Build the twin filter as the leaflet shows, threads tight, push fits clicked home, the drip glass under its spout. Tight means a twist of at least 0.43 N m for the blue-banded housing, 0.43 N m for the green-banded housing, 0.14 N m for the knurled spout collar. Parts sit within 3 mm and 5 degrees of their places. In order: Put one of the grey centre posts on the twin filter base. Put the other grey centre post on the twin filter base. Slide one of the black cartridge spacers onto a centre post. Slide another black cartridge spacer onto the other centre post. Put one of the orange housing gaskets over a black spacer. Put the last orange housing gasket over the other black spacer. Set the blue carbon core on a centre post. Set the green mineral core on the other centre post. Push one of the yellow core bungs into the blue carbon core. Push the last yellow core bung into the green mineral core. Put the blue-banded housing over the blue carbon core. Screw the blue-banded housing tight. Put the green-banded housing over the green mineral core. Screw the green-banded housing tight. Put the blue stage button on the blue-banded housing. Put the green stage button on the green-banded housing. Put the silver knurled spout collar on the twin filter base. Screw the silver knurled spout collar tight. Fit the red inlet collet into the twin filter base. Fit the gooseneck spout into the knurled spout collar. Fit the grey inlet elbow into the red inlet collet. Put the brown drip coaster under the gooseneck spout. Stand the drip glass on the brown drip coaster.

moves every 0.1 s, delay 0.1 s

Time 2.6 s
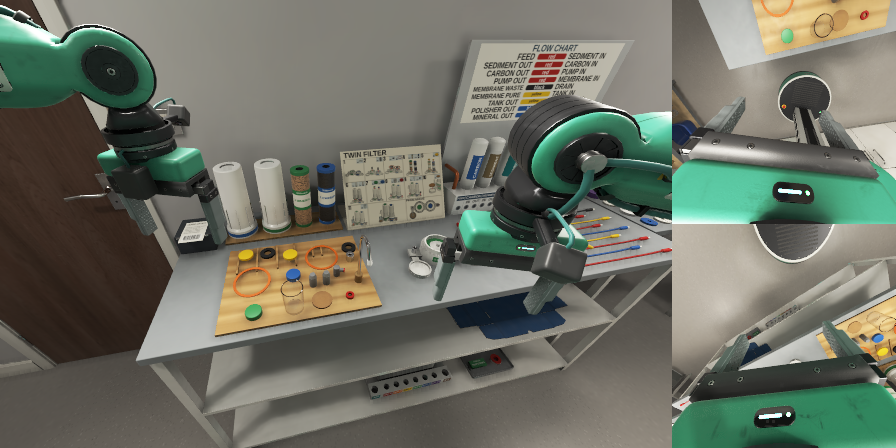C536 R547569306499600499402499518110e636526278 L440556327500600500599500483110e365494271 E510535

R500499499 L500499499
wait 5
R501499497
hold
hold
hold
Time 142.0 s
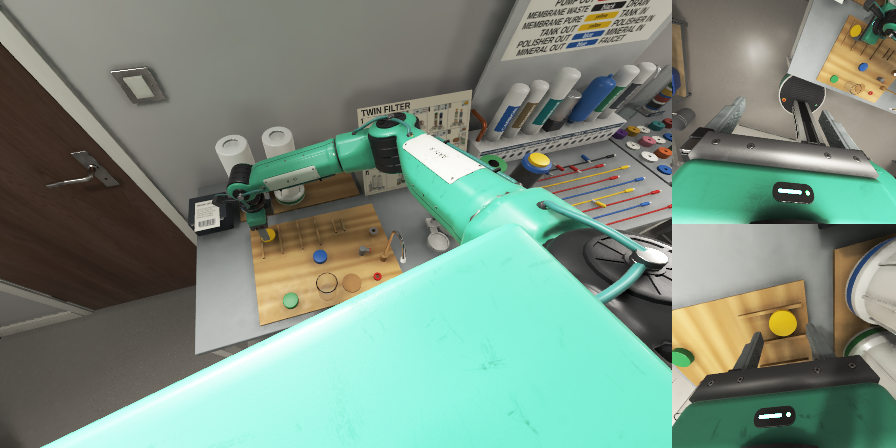C557 R441669358500600500477500597064e529581356 L393548280500600500590500544110e365487191 E475557

R501508499
R501514498
R500517498
R500515499
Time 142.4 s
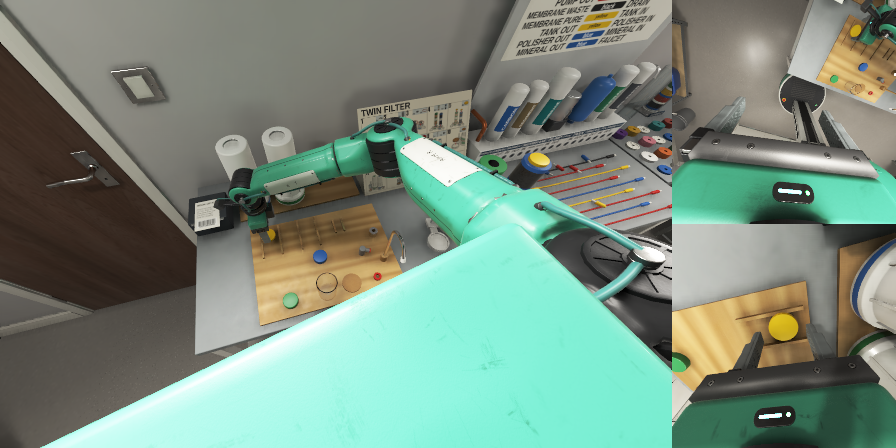C557 R441673358501600500477501597064e528583355 L393548280500600500590500544110e365487191 E475557

R501511499
R502505500
R502501500500500501460
R502499500500500501460
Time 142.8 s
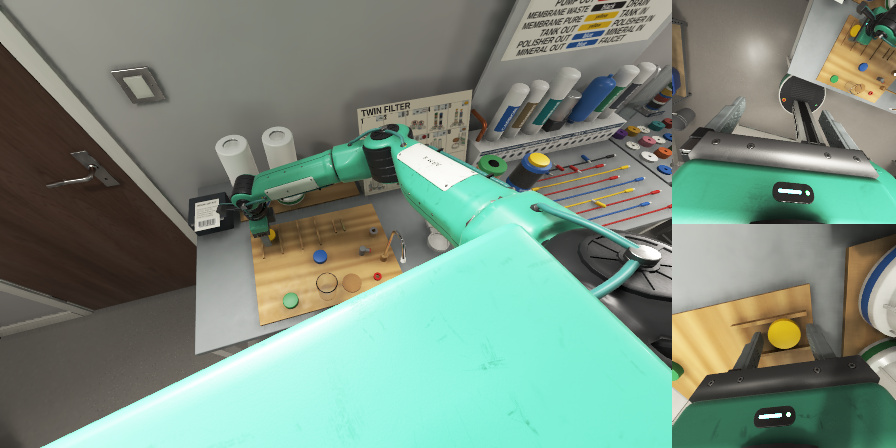C557 R441677358500600500477500597064e527586354 L393548280500600500590500544110e365487191 E475557

R501499499500500500460
R501499499500500500490
R501498499500500500490
R502492500500500500490
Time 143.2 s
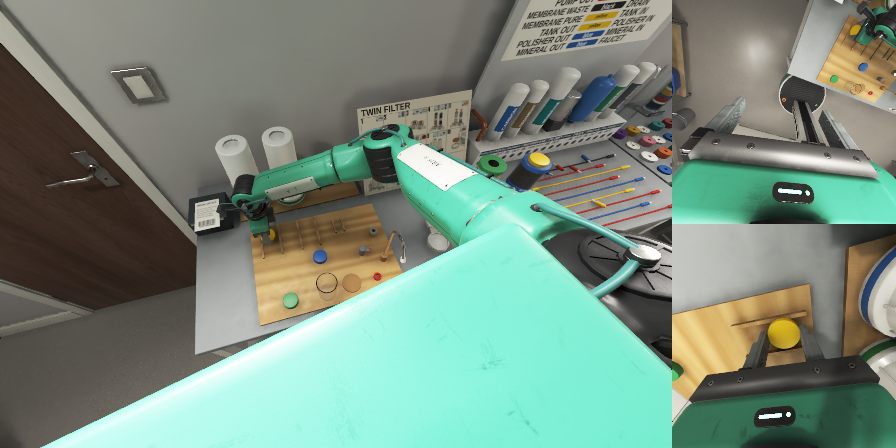C557 R440677358500600499477501597045e527586354 L393548280500600500590500544110e365487191 E475557

R503483500
R514474501e514482510
R528467502
R545466504
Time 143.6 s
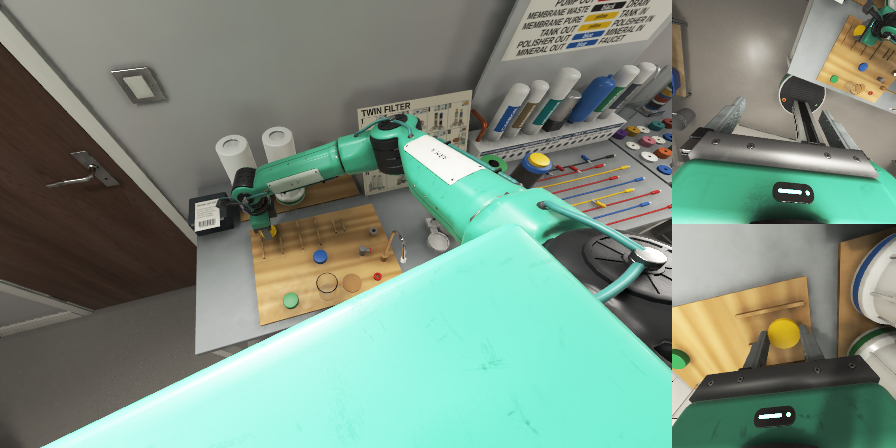C557 R444670358500600500476500597044e531582356 L393549280500600500590500544110e365487191 E475557

R556469505
R562472506
R563473505
R564474505
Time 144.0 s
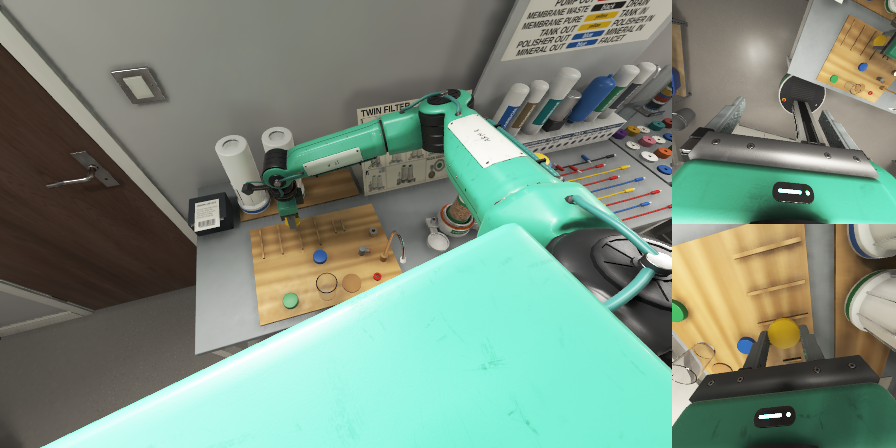C557 R466657361500600500476500597044e552573361 L393549280500600500590500544110e365487191 E475557

R563475506
R563476506
R563476506e560480486
R563474506e558479482
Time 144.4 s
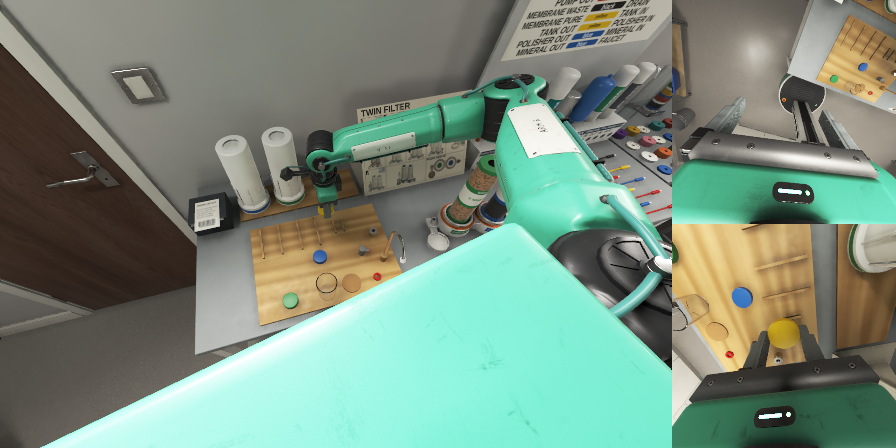C557 R492647364500600500476500597044e579565359 L393549280500600500590500544110e365487191 E475557

R563473506e558480477
R562473505e557484472
R560471506e553484469
R560470506e551486465
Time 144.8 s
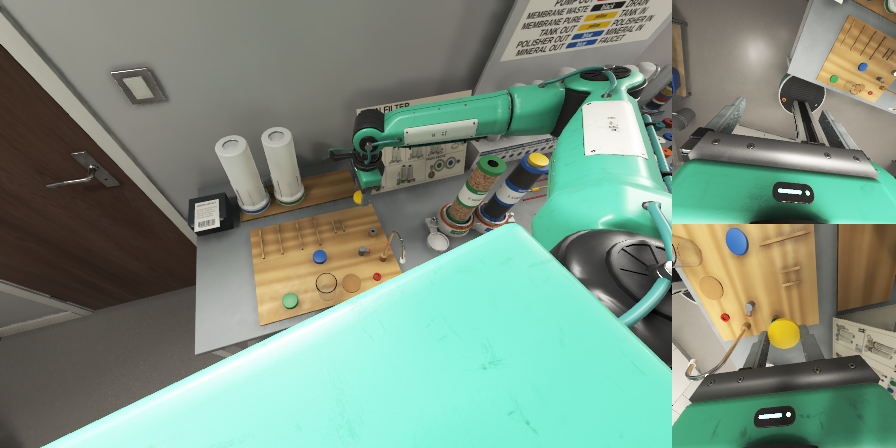C557 R515637366500600500476500597044e604557350 L393549280500600500590500544110e364487191 E475557

R560469506e546487463
R559469506
R558469506
R559469506
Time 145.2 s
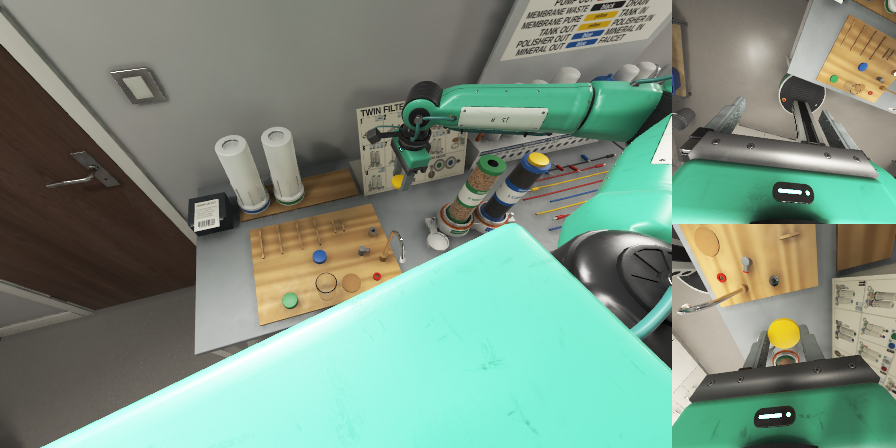C557 R543623370500600500476500597044e625551333 L393548280500600500590500544110e364487192 E475557

R559470506
R560471507
R560472507
R562476507
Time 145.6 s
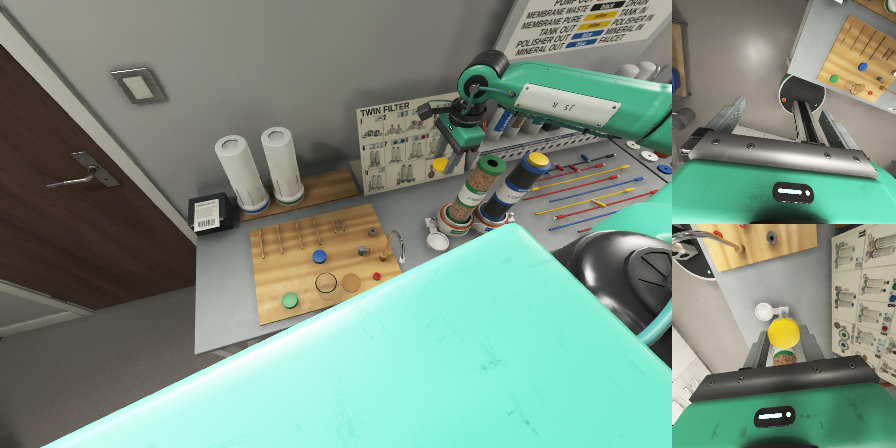C557 R568611374500600500476500597044e639550315 L392548280500600500590500544110e364487192 E475557

R562480506
R562486506
R558491506e509505476 Le500499501
R547497504499500500500
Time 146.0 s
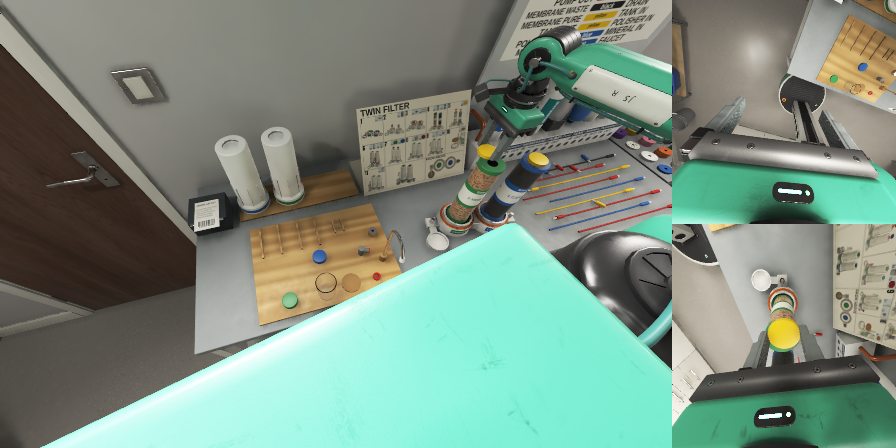C557 R594604377500600500476500597044e646550300 L392548281500600500590500544110e364487192 E475557

R534500503
R522502502
R514502501
R507504500
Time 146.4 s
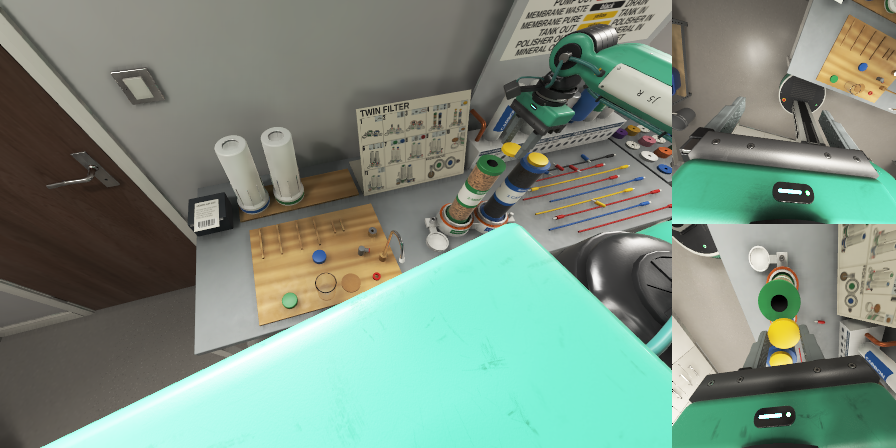C557 R608604379499600499476501597044e648552294 L392549281500600500590500544110e364487192 E475557

R502506499
R500505498
R499503498
hold
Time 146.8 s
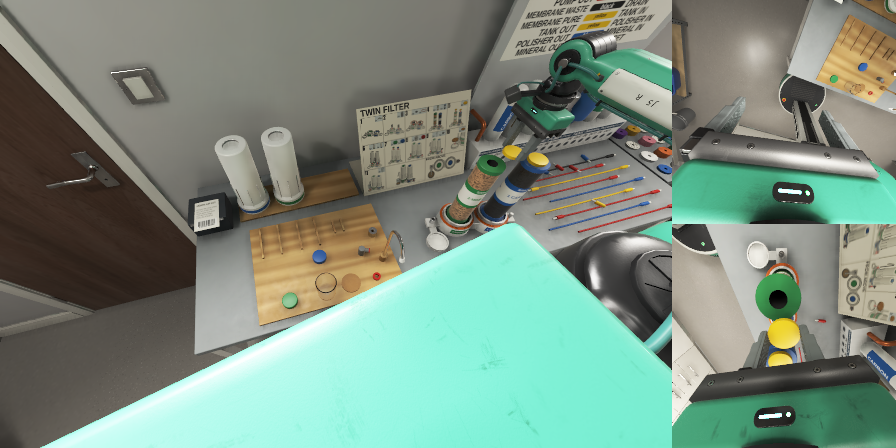C557 R609607379500600499476501597044e648552294 L392549281500600500590500544110e364487192 E475557

hold
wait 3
R498498498
R497498498
hold
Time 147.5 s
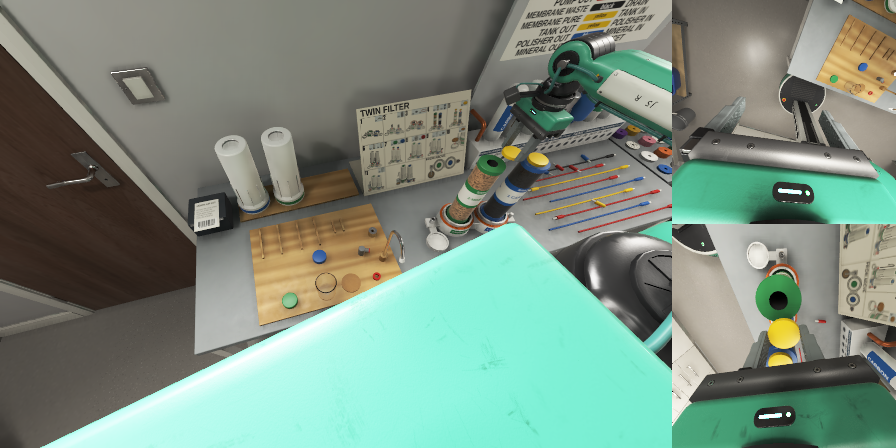C557 R609607379500600499476501597044e648551294 L392548281500600500590500544110e364487192 E475557

hold
R500499498
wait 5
R495499498
R490500496
R482501494
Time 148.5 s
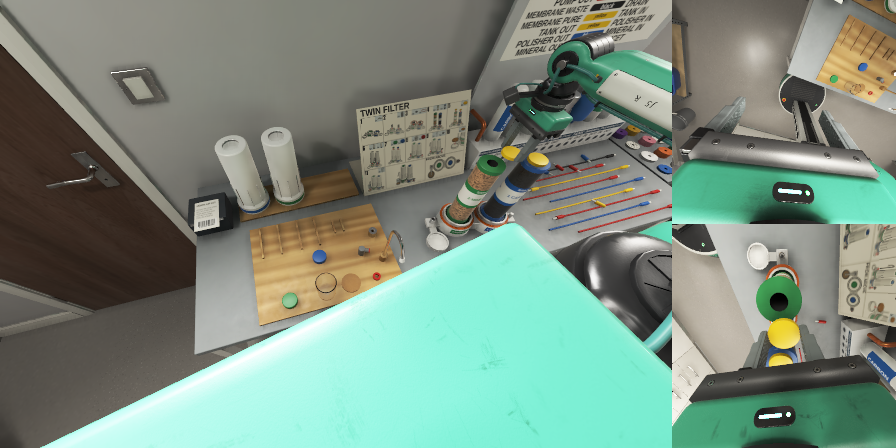C557 R608607379500600499476501597044e648551294 L392548281500600500590500544110e364487192 E475557

R477501493
R480501494
R486501495
R493502497
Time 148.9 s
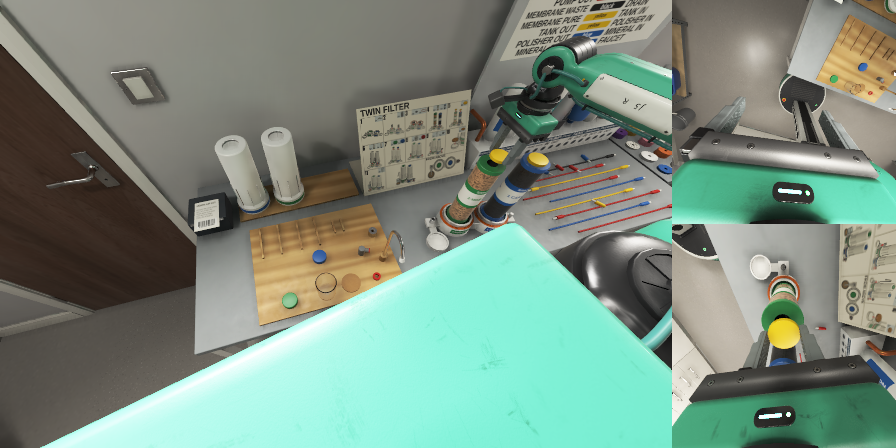C557 R601608377500600499476501597044e647551296 L392548281500600500590500544110e364487192 E475557

R498503498
R500504498
R500504498
R500504499
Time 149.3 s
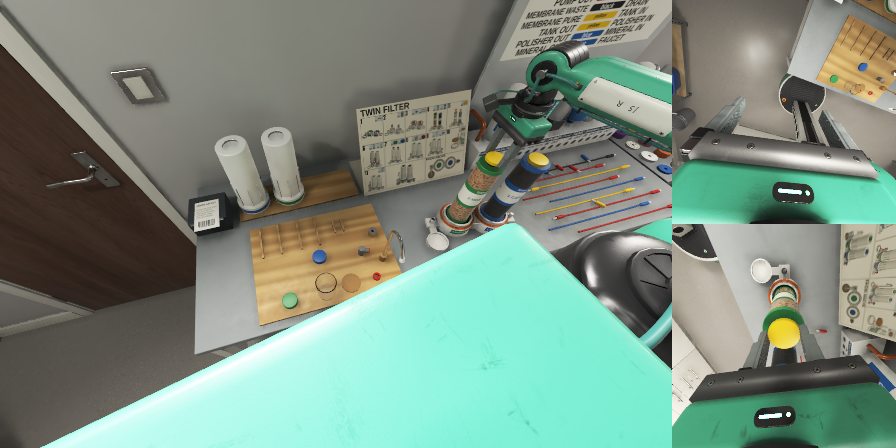C557 R598610376500600499476501597044e647551296 L392549281500600500590500544110e364487192 E475557

R500504499
R500508498
R500513498
R500516499
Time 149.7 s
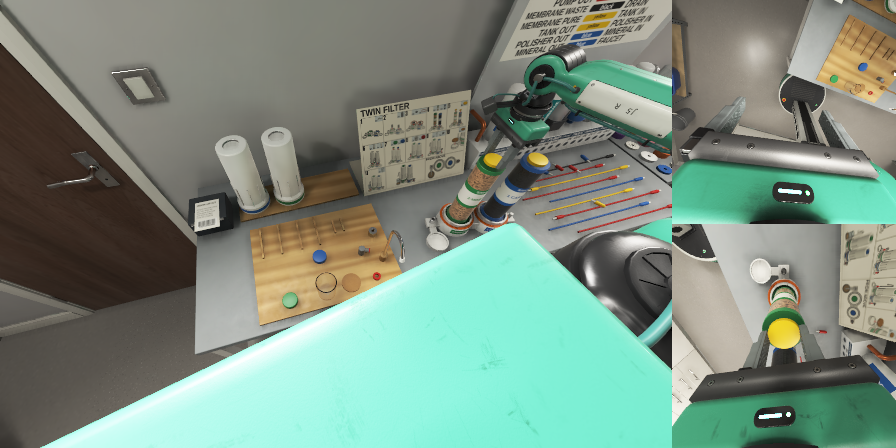C557 R599611377500600500476500597044e647551297 L392549281500600500590500544110e364487193 E475557

R501517499
R501516499
hold
R502510500
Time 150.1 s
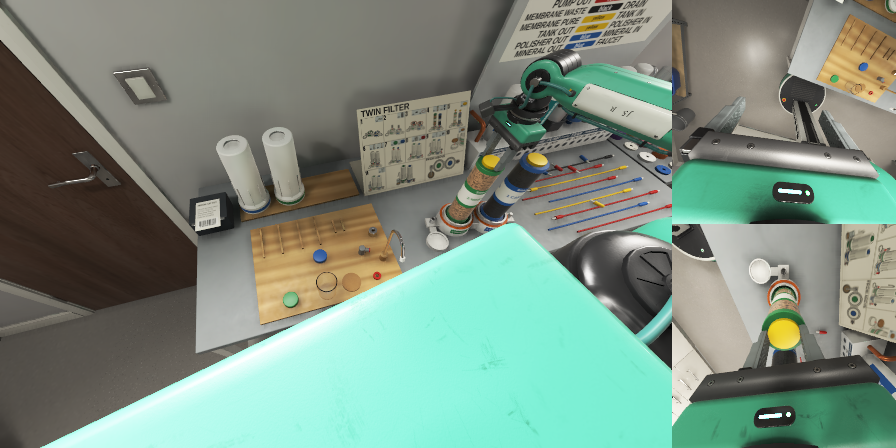C557 R599612378500600500476500597044e648551299 L392549281500600500590499544110e365487194 E475557

R502505499
R502502499
R501501498
hold
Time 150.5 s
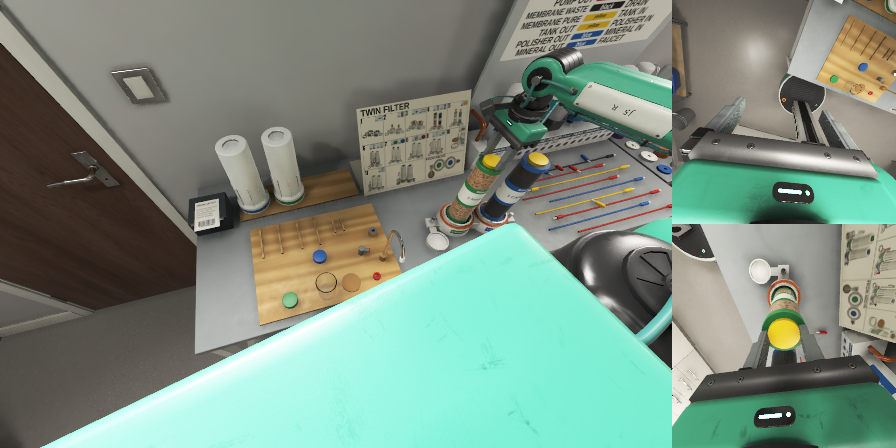C557 R598612377500600499476500597044e647551297 L392549281500600500590500544110e364486193 E475557

hold
hold
hold
R500501499500500500515
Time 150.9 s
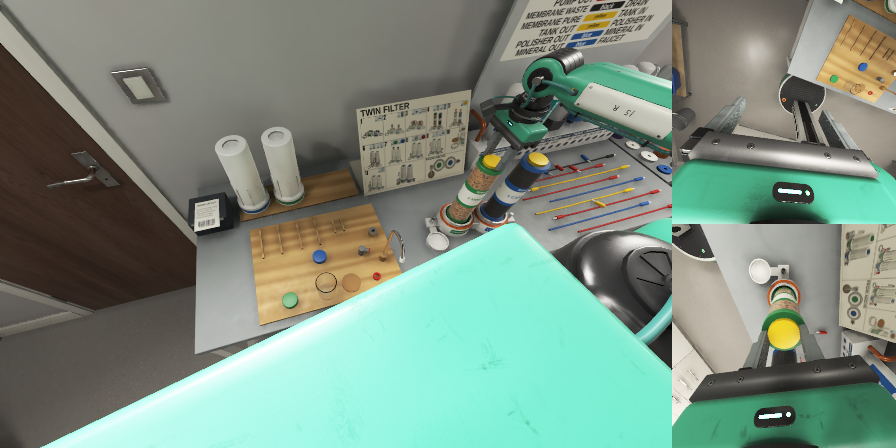C557 R598612377500600500476500597044e647551297 L392548281500600500590500544110e364487192 E475557

hold
hold
hold
R500498498
R500492498e499503501
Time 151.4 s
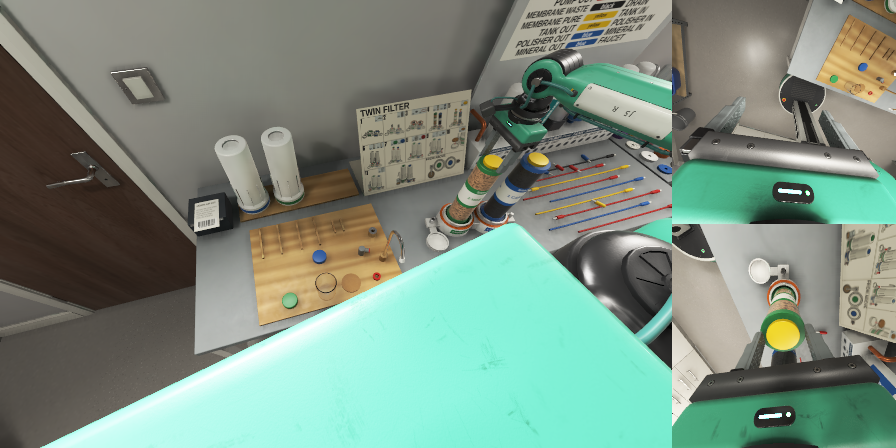C557 R598613376500600500476500597059e647550296 L392548281500600500590500544110e364487192 E475557

R497487499e498504502
R484485500500498500500
R469487503500497500500
R453491505500495500500
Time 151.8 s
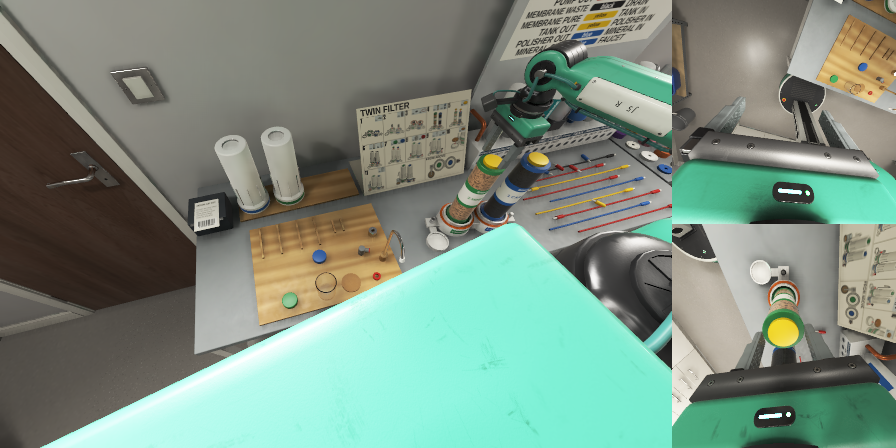C557 R596608377499600500475500597059e647551298 L392548281500600500590500544110e364486192 E475557

R442495507500494500500
R436498507500493500500
R435500507500492500540
R435501506500492500540
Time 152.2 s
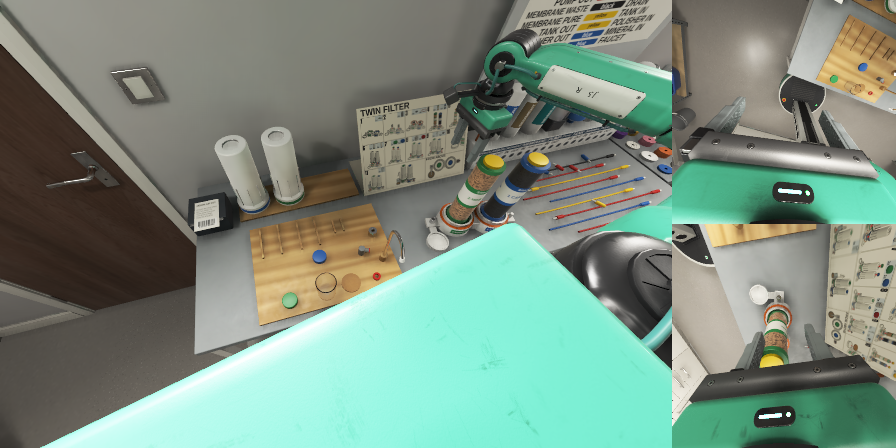C557 R574606380500600499468500595059e640550313 L392548281500600500590500544110e364486192 E475557

R436500507500492500533e464494547
R436500507501491500500e460492546
R436500508501491501500
R436500507500491501500
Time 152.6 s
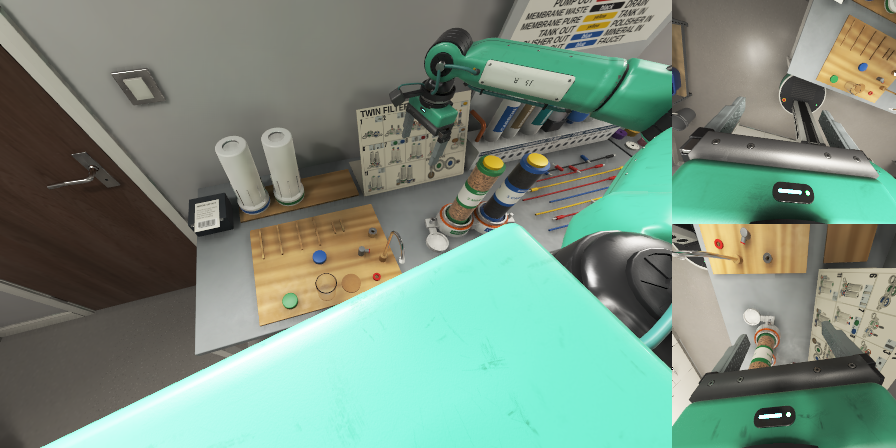C557 R546607383500600499456501590107e625548333 L392549280500600500590500544110e364487192 E475557

R436499507500491500500
R436499508501491500500
R436500508501491500500e445497533
R436500507500491501500e444498529
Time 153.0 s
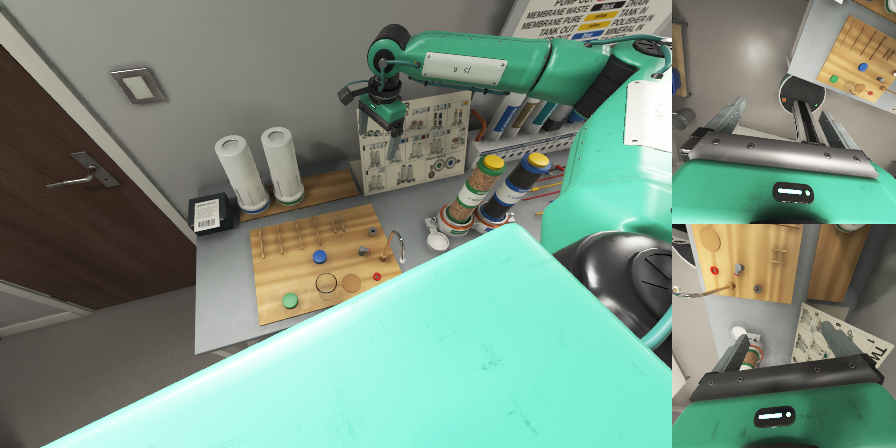C557 R519607386501600499445501583107e606547349 L393549280500600500590500544110e364487192 E475557

R436499507500491501500e442497525
R437499507500492501500
R436499507501492500500
R437498507501492500500
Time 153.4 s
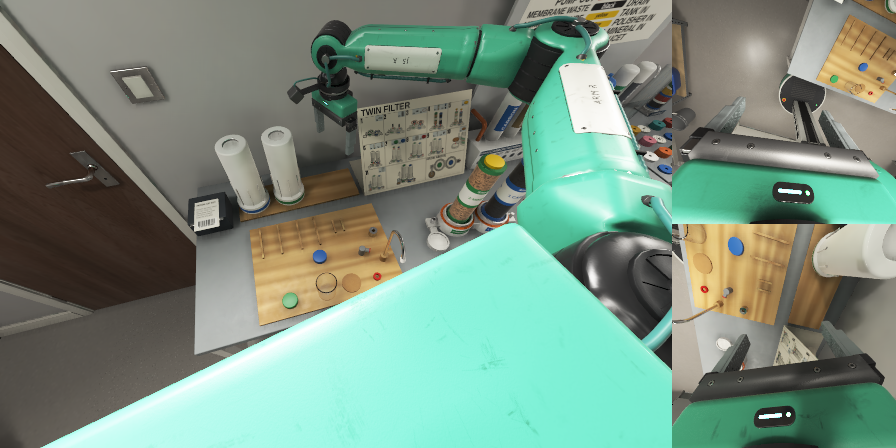C557 R492607389500600499435501576107e581545360 L393548280500600500590500544110e365486191 E475557

R437499507501491500500
R437499507500492501500
R436498507500493501500
R437498507501493501500
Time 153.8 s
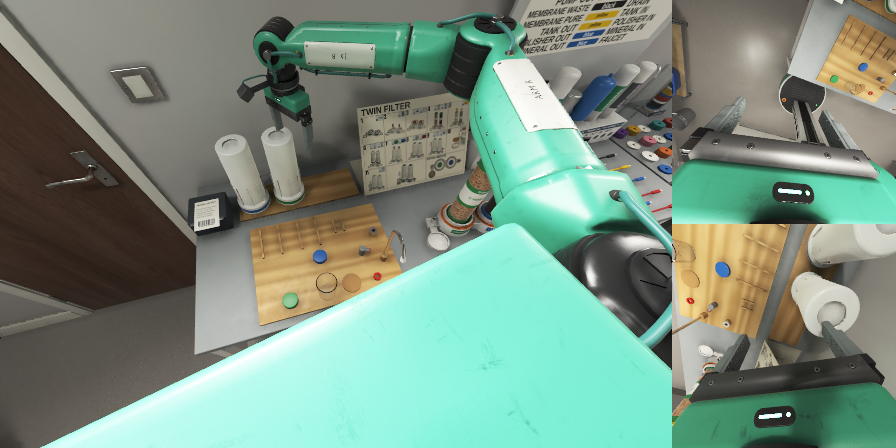C557 R469607392501600499427501568107e555546364 L393548280500600500590500544110e365486191 E475557

R438498506501493500500
R441498505501495500500
R445498504
R457499504500499501500
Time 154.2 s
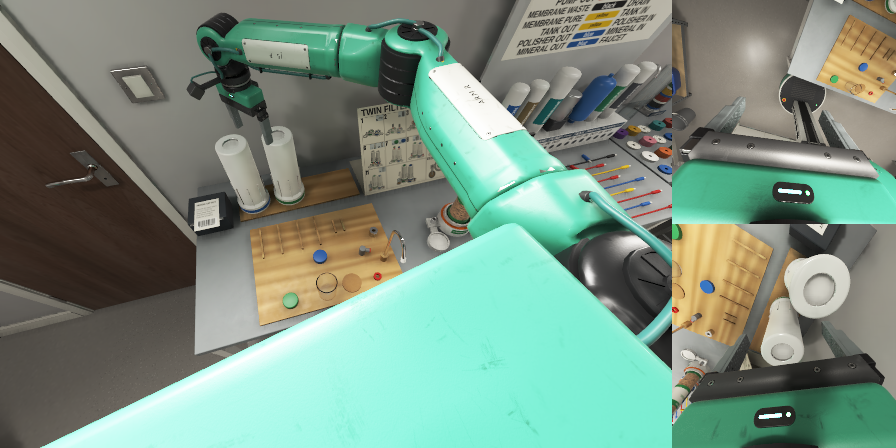C557 R439606395501600499420501560107e526547360 L393548280500600500590500544110e365486191 E475557

R471500503
R484502503
R493505501
R499506500
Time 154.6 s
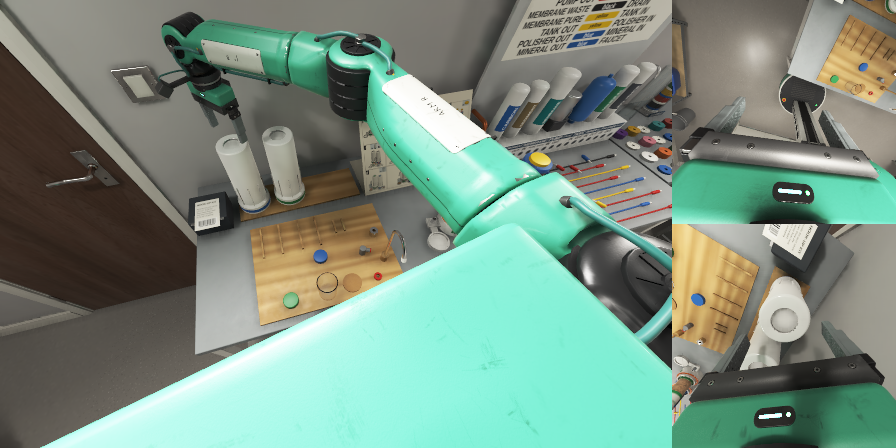C557 R424607396501600499419501559107e508548353 L393548280500600500590500544110e366486191 E475557

R501505500
hold
hold
hold
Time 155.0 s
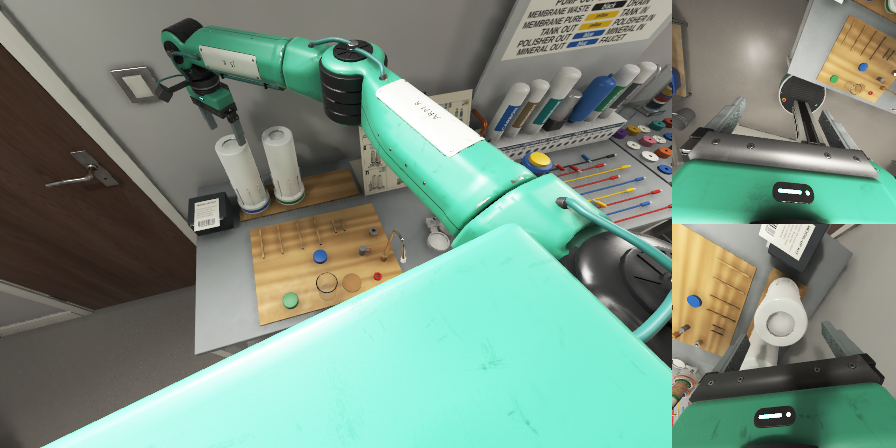C557 R423609396500600499420501559107e506550352 L393548280500600500590500544110e365486191 E475557

hold
hold
hold
R503500499
R505500499
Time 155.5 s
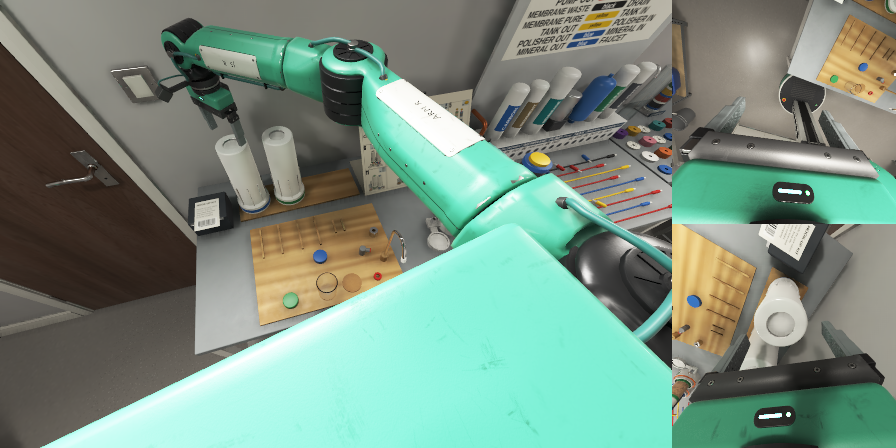C557 R423609396500600499420501559107e506550352 L393548280500600500590500544110e365486191 E475557

hold
hold
hold
hold
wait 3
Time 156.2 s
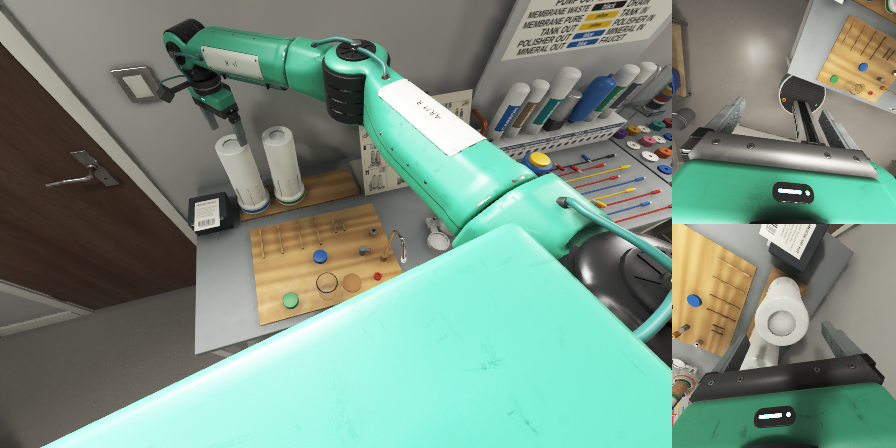C557 R424609396500600499420501559107e507550353 L393548280500600500590500544110e365486191 E475557

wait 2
R502504497
R501510494
R501516495
R502519498
R502521499
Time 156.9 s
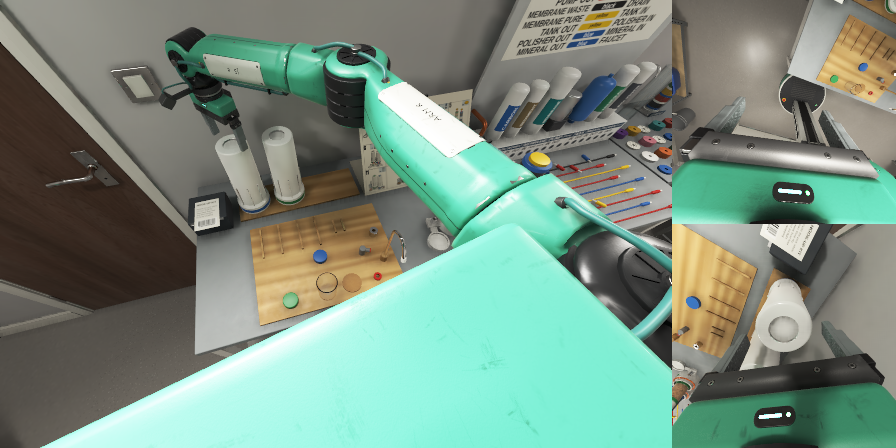C557 R423612395500600499419501559107e507552353 L393548280500600500590500544110e365486191 E475557

R502522499
R502522499
R502521499
R502518498
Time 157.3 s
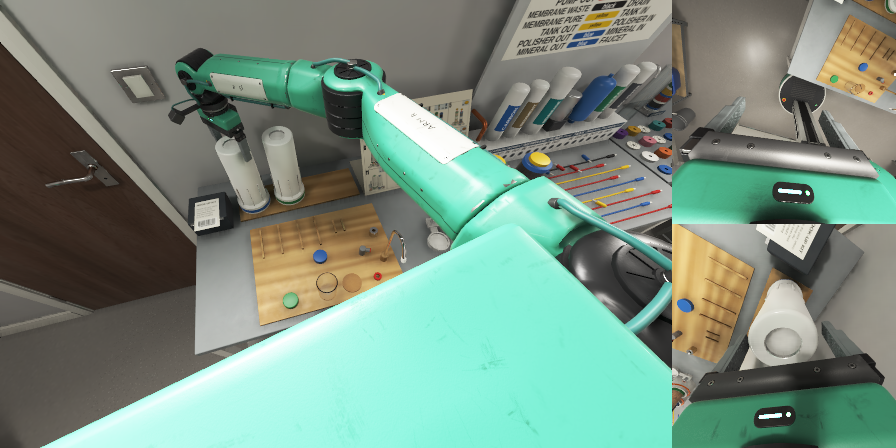C557 R423622395500600499420501559107e507557352 L393548280500600500590500544110e365486191 E475557

R502513499
R502507499
R502501499501500500460
R502498499501500500460
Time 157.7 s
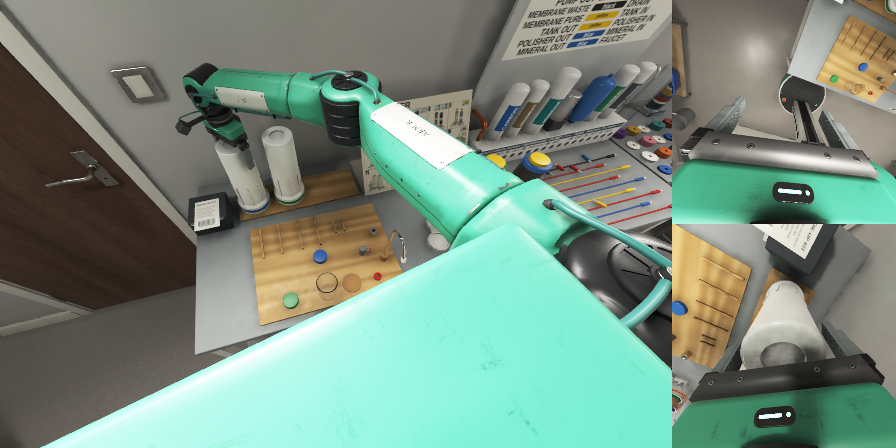C557 R424629395500600499420501559107e506560351 L393548280500600500590500544110e365486191 E475557

R502498499500500500460
R502499499500500500490
R502498498500500500490
R502491499500500500490
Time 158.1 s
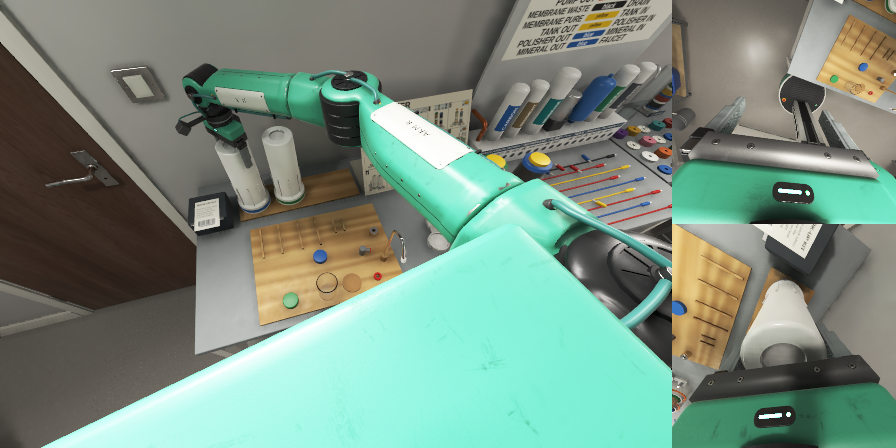C557 R423629395500600500420500559089e506560352 L393548280500600500590500544110e365486191 E475557

R502483497
R507473487500497500500
R515468474500495501500
R527467462500492501500
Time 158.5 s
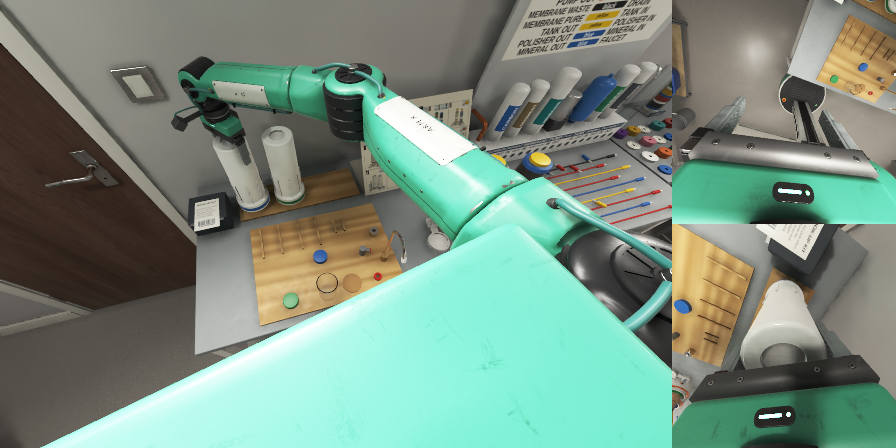C557 R424624393501600500419501558089e509557353 L393548280500600500590500544110e366486191 E475557

R539472455500490500500
R550480457499489500500e557485517
R558487464499489500500e560489513
R564494474499489500500e562495509
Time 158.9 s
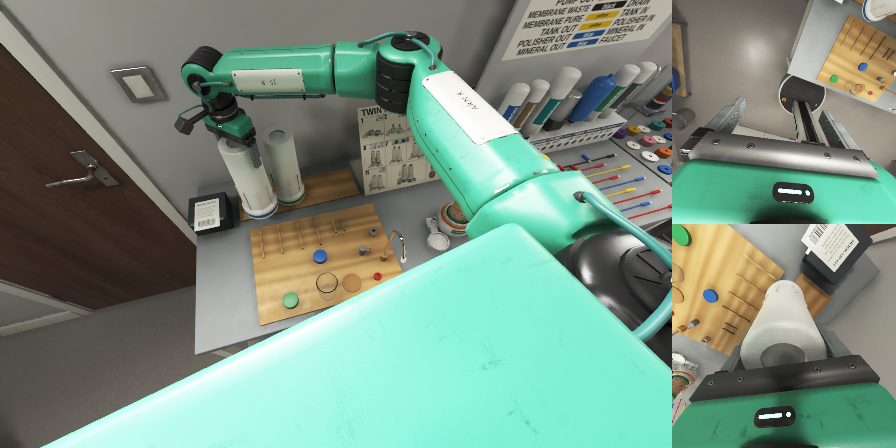C557 R438613377500600501412500547089e531550362 L393548280500600500590500544110e365487191 E475557

R568498482499488500500e565499505
R570499489499488500500e566497499
R571499493500488500500 Le502501503
R571497497500489499500
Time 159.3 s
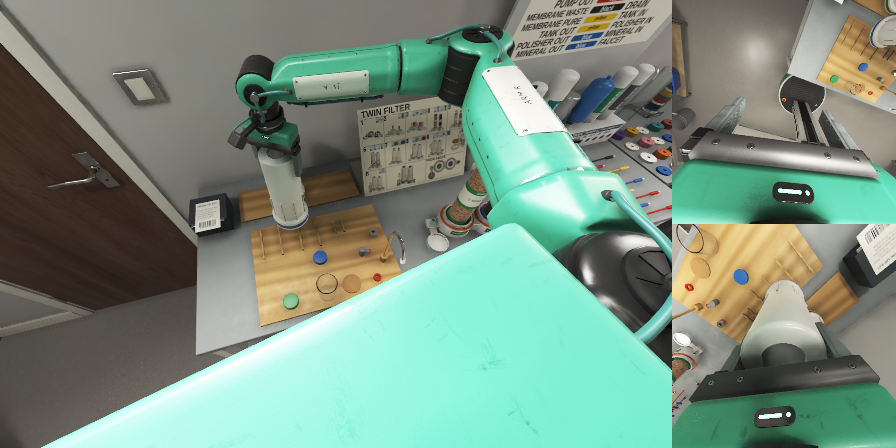C557 R462613369500600500406500533089e559548364 L393550280500600500590500544110e365488191 E475557

R569490502500489499500
R564487505499491499500
R555483508499492500500
R539485507500495500500
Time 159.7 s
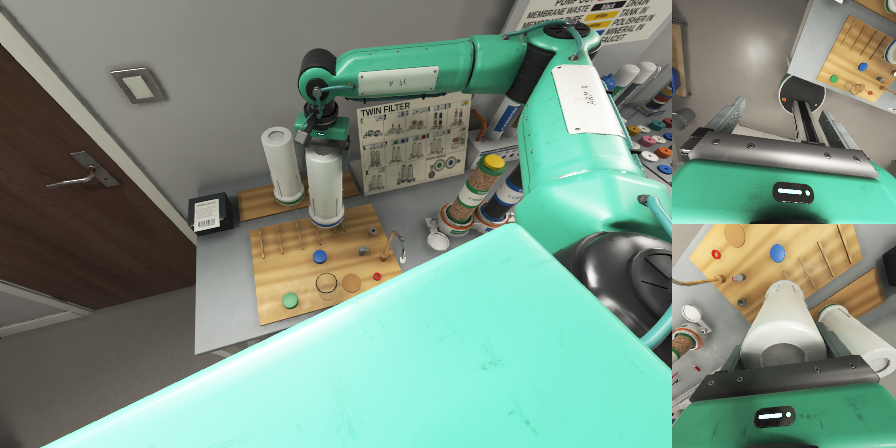C557 R493610369500600500401500516089e586546358 L393548280500600500590500544110e365486191 E475557

R524489505
R511494502500499500500
R503497501
hold
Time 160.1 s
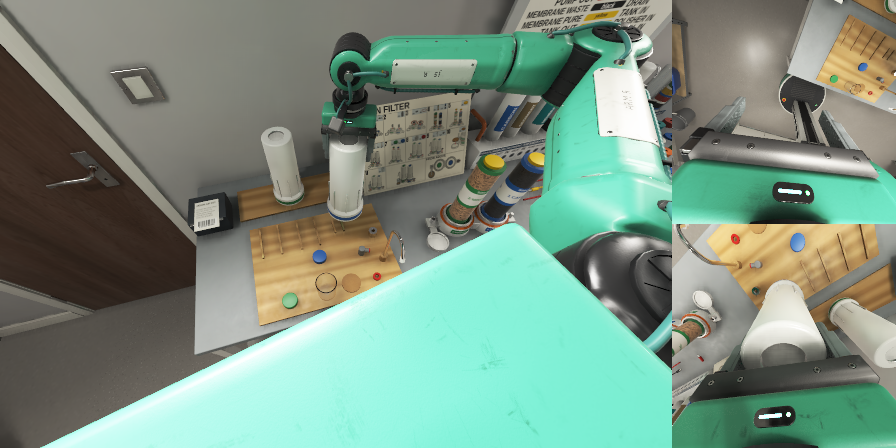C557 R504606372500600500401500512089e596545354 L393548280500600500590500544110e365486191 E475557

hold
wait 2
R500498498
R499498498
hold
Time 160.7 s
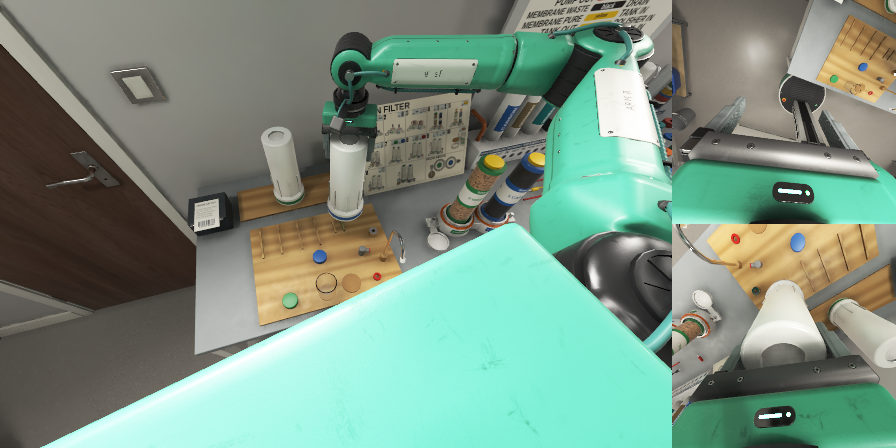C557 R504606372500600500401500511089e596545354 L393548280500600500590500544110e365486191 E475557

hold
hold
Re498503501
Re497513501
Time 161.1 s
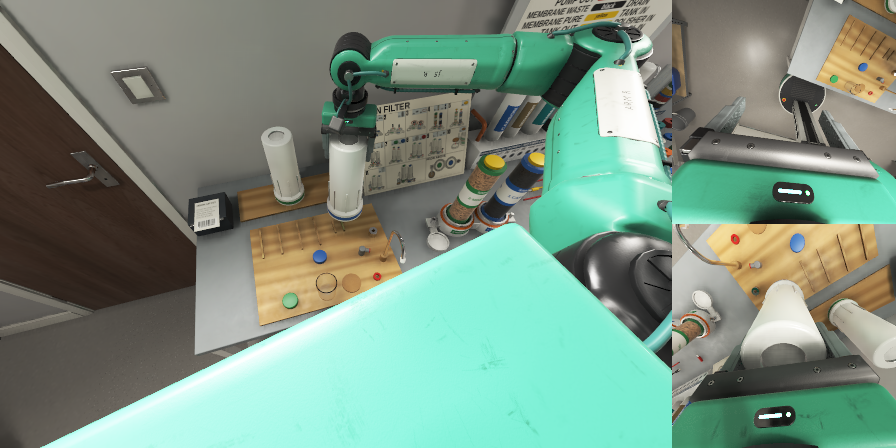C557 R504606372500600500401500511089e596545354 L393548280500600500590500544110e365486191 E475557

Re497522501
Re497528502
Re496536500
Re496541501
R501498499e495557500 Le500499504
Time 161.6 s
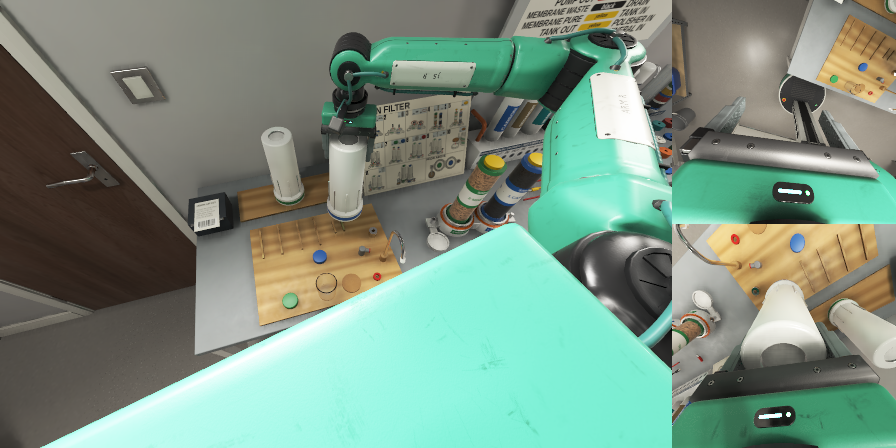C557 R504606372500600500401500511089e596547354 L393548280500600500590500544110e365486191 E475557

Re495560499
R503500500500501499500
hold
hold
